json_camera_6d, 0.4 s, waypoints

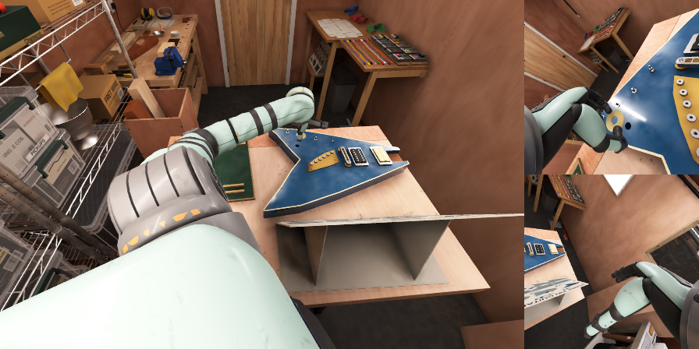R 284 -74 105, 0 66 75, 87 -38 33, 81, tips 13 -10 103, 18 89 104, 3 90 105. L 136 -137 790, 0 66 75, -26 72 -64, 17, tips 14 -19 91, 14 -58 91, 5 -38 53. Base. Head 60 49. Camera 605, 0 -66 -75
{"right": {"position": [0.284, -0.074, 0.105], "rotation": [-0.497, -0.653, 0.572, 0.868, -0.376, 0.326], "gripper": 0.081, "thumb": [0.013, -0.010, 0.103], "index": [0.018, 0.089, 0.104], "middle": [0.003, 0.090, 0.105]}, "left": {"position": [0.136, -0.137, 0.790], "rotation": [0.966, 0.194, -0.170, -0.258, 0.723, -0.642], "gripper": 0.017, "thumb": [0.014, -0.019, 0.091], "index": [0.014, -0.058, 0.091], "middle": [0.005, -0.038, 0.053]}, "base": [0.000, 0.000, 0.000], "head": [1.052, 0.850]}

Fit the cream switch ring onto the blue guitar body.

{"right": {"position": [0.284, -0.074, 0.105], "rotation": [-0.497, -0.653, 0.571, 0.867, -0.376, 0.326], "gripper": 0.081, "thumb": [0.013, -0.010, 0.103], "index": [0.018, 0.089, 0.104], "middle": [0.003, 0.090, 0.105]}, "left": {"position": [0.253, -0.158, 0.819], "rotation": [0.966, 0.193, -0.174, -0.260, 0.726, -0.636], "gripper": 0.001, "thumb": [0.014, -0.022, 0.089], "index": [0.015, -0.053, 0.089], "middle": [0.005, -0.038, 0.053]}, "base": [0.000, 0.000, 0.000], "head": [1.049, 0.849]}
